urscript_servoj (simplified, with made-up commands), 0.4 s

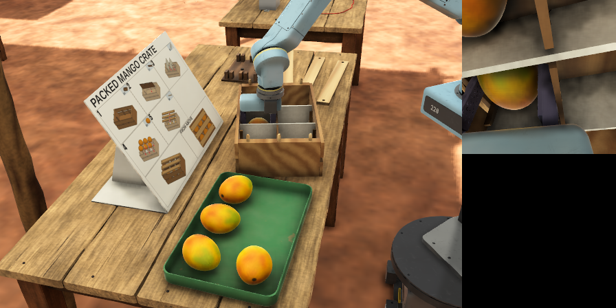R joints 26 56 19 87 -38 49 -76, 624 -154 49, -1 -2 -100, -92 39 1, 64. Torso joints 531. Camera 1093 902 708, -27 -80 -54, -94 35 -4
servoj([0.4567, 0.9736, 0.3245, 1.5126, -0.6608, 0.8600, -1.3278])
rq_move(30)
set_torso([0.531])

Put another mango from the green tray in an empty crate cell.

servoj([0.4556, 0.9721, 0.3222, 1.5180, -0.6582, 0.8542, -1.3168])
rq_move(19)
